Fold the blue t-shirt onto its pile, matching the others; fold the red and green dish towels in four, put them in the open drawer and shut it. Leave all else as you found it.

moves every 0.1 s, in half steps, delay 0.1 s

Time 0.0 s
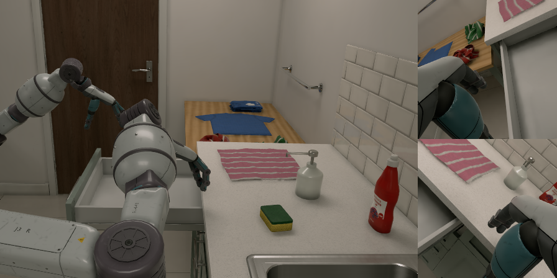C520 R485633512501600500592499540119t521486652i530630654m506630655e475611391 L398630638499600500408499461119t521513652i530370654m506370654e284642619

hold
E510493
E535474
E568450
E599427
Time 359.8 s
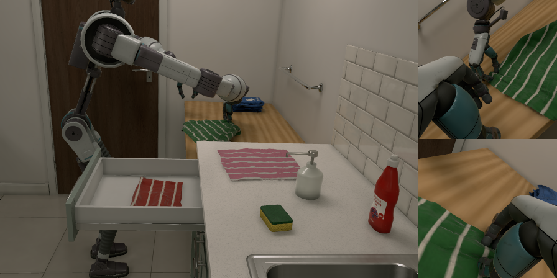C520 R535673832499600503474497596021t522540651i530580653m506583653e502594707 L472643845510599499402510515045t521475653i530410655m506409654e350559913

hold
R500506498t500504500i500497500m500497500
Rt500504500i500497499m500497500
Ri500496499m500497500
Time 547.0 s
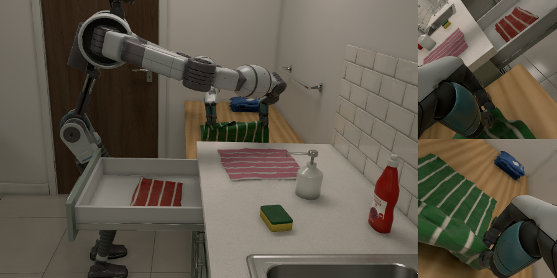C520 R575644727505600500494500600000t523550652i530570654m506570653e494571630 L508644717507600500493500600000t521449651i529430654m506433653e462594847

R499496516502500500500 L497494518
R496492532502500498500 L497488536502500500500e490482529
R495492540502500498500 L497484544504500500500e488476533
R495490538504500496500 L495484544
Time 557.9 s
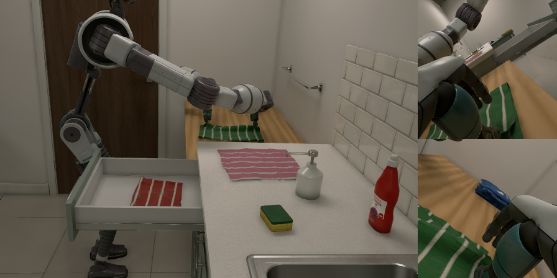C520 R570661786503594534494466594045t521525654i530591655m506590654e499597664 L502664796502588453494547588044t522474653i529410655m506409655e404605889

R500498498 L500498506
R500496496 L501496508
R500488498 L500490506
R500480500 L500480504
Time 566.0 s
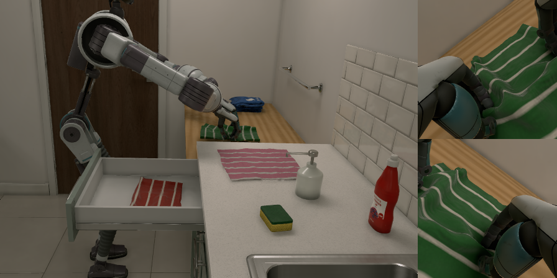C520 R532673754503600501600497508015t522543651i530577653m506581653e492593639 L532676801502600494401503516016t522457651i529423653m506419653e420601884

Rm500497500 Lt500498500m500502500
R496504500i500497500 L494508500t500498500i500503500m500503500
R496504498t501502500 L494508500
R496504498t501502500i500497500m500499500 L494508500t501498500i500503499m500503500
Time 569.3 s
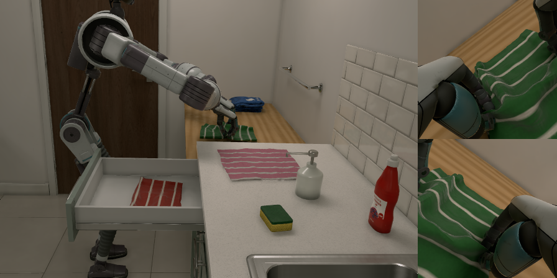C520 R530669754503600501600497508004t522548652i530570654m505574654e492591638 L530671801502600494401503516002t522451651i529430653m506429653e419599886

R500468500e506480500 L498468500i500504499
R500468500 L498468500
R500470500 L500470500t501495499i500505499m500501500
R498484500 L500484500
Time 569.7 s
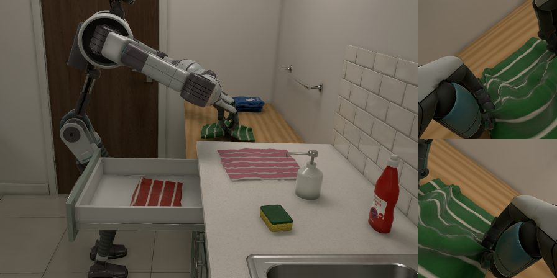C520 R531661754503600501600497508002t522548651i530569653m506572653e493587637 L530664801502600494401503516001t522451651i529430654m506429653e419596887

R500494500 L500494500t501494498m500502499
Li500506498m500502499
Lt501493498
hold
R500498500 L500498500
R500482500 L500482500502498500500e504488504
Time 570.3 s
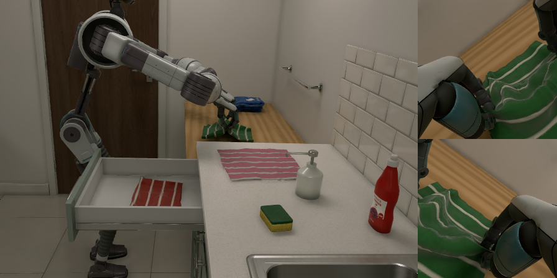C520 R530659754503600501600497508002t522549651i530569653m506572653e494586637 L530661801502600494401503516000t522451652i530430654m506430653e419595887

R500462500500498500500 L500464500504498500500e508480503
R500452500 L500452500504498500500e508478503
R500454500500496500500 L498454498504498500500e508482503
R498456500 L498456498506496500500e510482503
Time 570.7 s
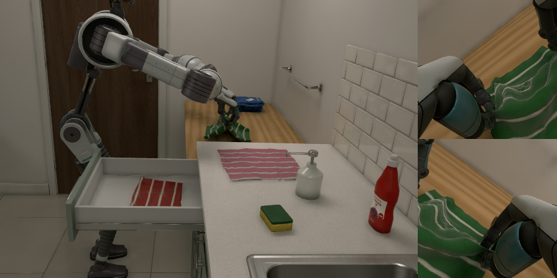C520 R531652754503600501600497509002t522549651i530569653m506572653e494583636 L530655801502600496401503515000t522451652i530430654m506430653e420591888

R502454500 L500454500
R502454500500498500500 L502454500502498500500
R500460500e506476498 L500460500
R502460500e506474500 L500460500
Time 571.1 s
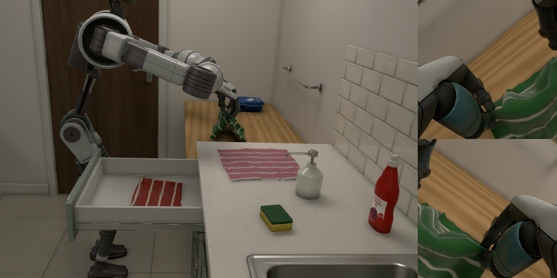C520 R530643754503600501599497511002t522549651i530569653m506572653e495579635 L530645801503600499401503513000t522451652i530430654m506430653e422588889

R502460500e504478500 L500460500
R502458502i500496499e504480500 L502458502
R500460502500500502500e504480502 L500460500
R500460500e504480500 L502460500
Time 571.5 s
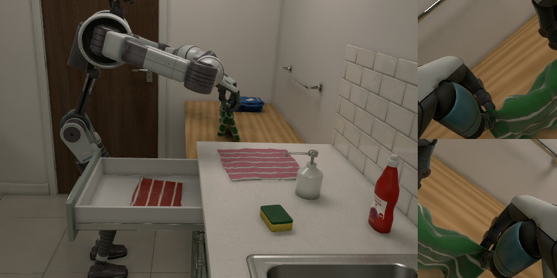C520 R531634754503600501599497512002t522549651i530569653m506572653e496574634 L530636801503600499401503513000t522451652i530430654m506430653e423584889

R502458500 L502458500
R500458500 L498460500
R500456502 L500456500
R500456500 L500456500
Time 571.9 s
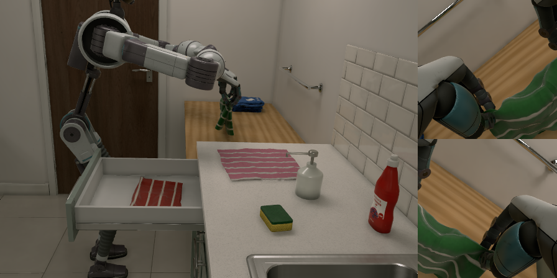C520 R531625754502600501599497512002t522548651i530569653m506572653e497570634 L530628801503600499401503513000t522451652i530430654m506430653e424581890

R500458500e504474502 L500458500
R502456500 L500458500
R500454502 L500456500
R500456500 L500456500
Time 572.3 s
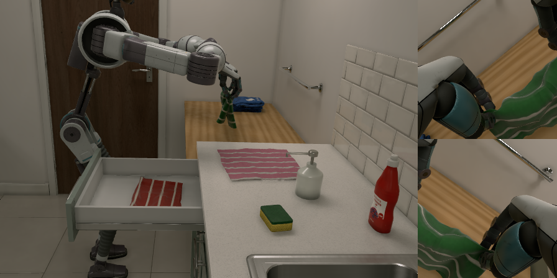C520 R531616754503600501599497512002t522548651i530569653m506572653e497565634 L530618801503600499401503513000t522451652i530430654m506430653e425577890

R500460500 L500458500e508476501
R500474500 L500474500
hold
hold
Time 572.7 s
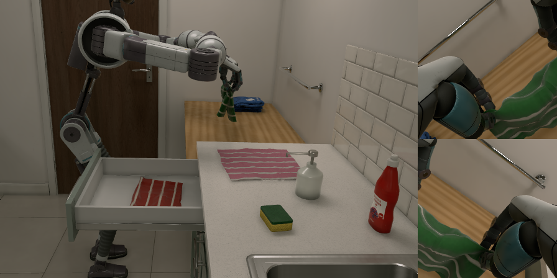C520 R531608754503600501599497512002t522548651i530569653m506572653e498562634 L530610801503600499401503513000t522451652i530430654m506430653e426573891

hold
hold
R500500500
L500498500
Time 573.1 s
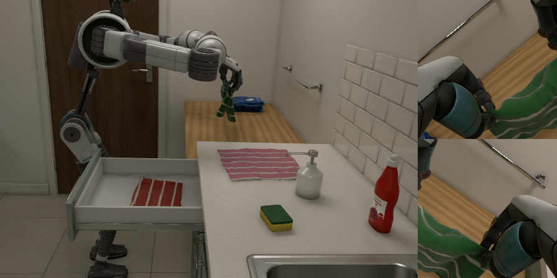C520 R531608754503600500599497512002t522548651i530569653m506572653e498562634 L530610801503600499401503513000t522451652i530430654m506430653e426573891

hold
L500498500
hold
hold
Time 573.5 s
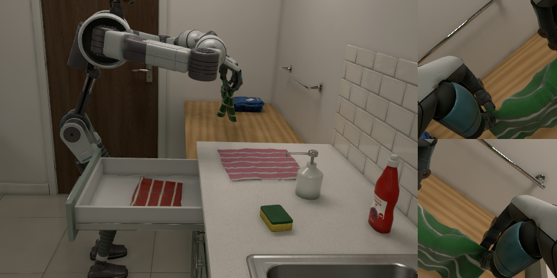C520 R531608754503600500599497512002t522548651i530569653m506572653e498562635 L530610801503600499401503513000t522451652i530430654m506430653e426573891

hold
hold
hold
hold
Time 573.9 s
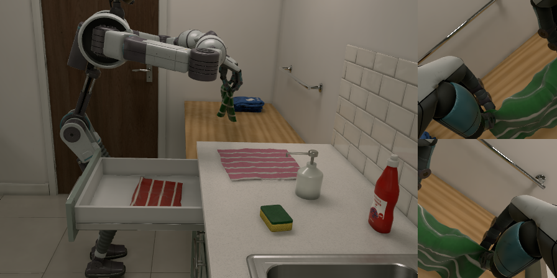C520 R531608754503600500599497512002t522548651i530569653m506572653e498562635 L530610801503600499401503513000t522451652i530430654m506430653e426573891

hold
B495500500
B486500501
B475499501
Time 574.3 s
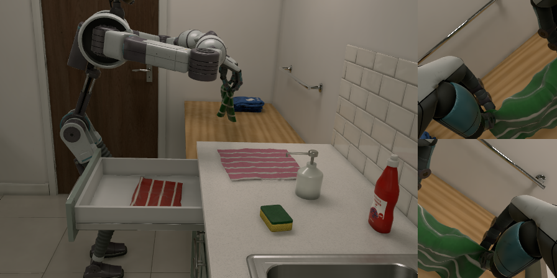C520 R531608754502600500599498512002t522548651i530569653m506572653e497562634 L530610801502600499401502513000t522451652i530430654m506430653e426573890

B465499501
B455499502
B447499502
B441499502
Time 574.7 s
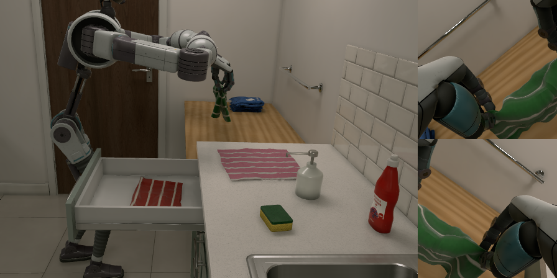C520 R517608751502600500599498512002t522548651i530569653m506572653e485562631 L517610798502600499401502512000t522451652i530430654m506430653e412573887

B436499502
B433498503
B431498503
B432498503
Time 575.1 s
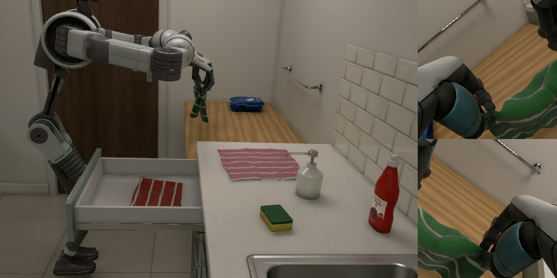C520 R491608745502600500599498513002t522548651i530569653m506572653e459562626 L490610793502600499401502512000t522451652i530430654m506430653e385573881

B434499502
B438499502
B444499502
B451499502
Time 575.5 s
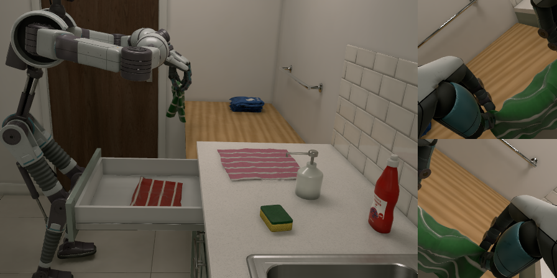C520 R463608739503600501599497513002t522548651i530569653m506572653e433562619 L461610786503600499401503511000t522451652i530430654m506430653e356573874

B459499502
B468499502
B479499501
B490500500
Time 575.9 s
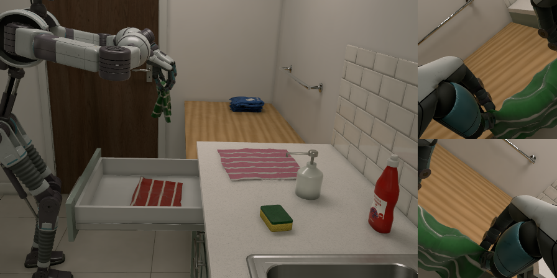C520 R445607735503600501599497514002t522548651i530569653m506572653e416562615 L443609782503600499401503510000t522451652i530430654m506430653e338573869

B498500500
B500498500
B499495500
L498498498 B498492500
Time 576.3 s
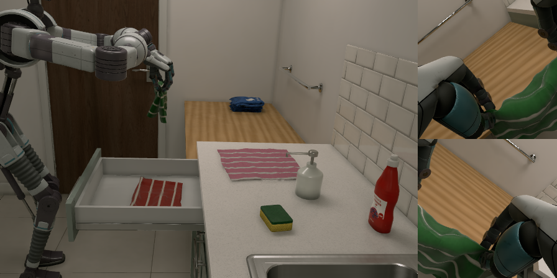C520 R443608735503600500599497514002t522548651i530569653m506572653e413562614 L441610782503600499401503510000t522451652i530430654m506430653e335573868

B497490500
B496488500
B495486500
B495484500
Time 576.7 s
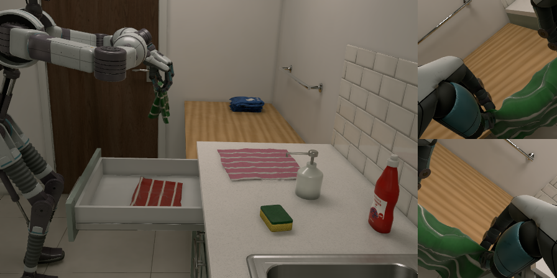C520 R443608730503600500599497514002t522548651i530569653m506572653e413562610 L441610778503600499401503510000t522451652i530430654m506430653e335573864

B495482500
B494480500
B493477500
B493475499
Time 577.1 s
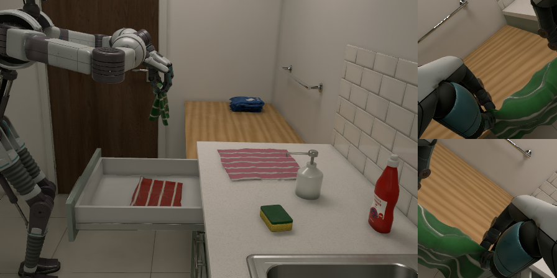C520 R443608722502600500599498514002t522548651i530569653m506572653e413562602 L441610770503600499401503510000t522451652i530430654m506430653e335573856

B492474499
B492472500
B492470500
B491469500
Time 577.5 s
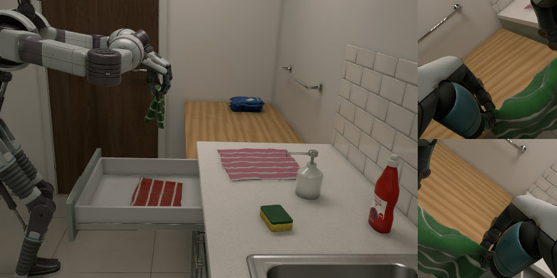C520 R442608710502600500599498514002t522548651i530569653m506572653e412562590 L441610758503600499401503510000t522451652i530430654m506430653e335573845

B490468500
B490466500
B490464499
B490463499
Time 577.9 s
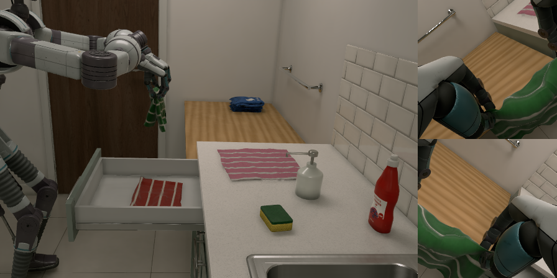C520 R442608696502600500599497514002t522548651i530569653m506572653e412562576 L440610744503600499401503510000t522451652i530430654m506430653e334573830

B489462500
B489462500
B488461500
B488460500
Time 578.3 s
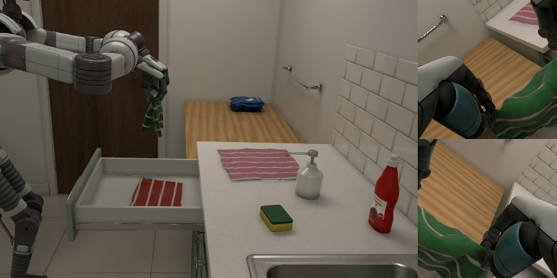C520 R442608679502600501599498514002t522548651i530569653m506572653e411562559 L440610727502600499401503511000t522451652i530430654m506430653e334573814

B488459500
B489459499
B488459499
B488459500
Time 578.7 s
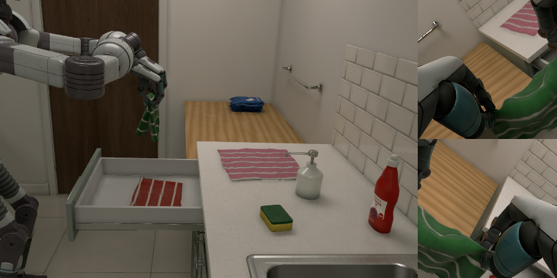C520 R441608661503600500599497514002t522548651i530569653m506572653e411562541 L439610708503600499401503511000t522451652i530430654m506430653e334573796

B488459500
B488459500
B488459500
B489459500
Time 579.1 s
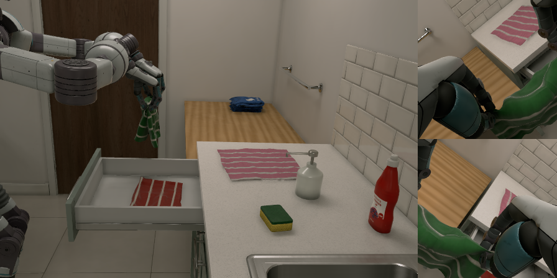C520 R440608643503600500599497514002t522548651i530569653m506572653e410562523 L439610690503600499401503511000t522451652i530430654m506430653e333573777

B489460499
B489461499
B489462500
B489462500
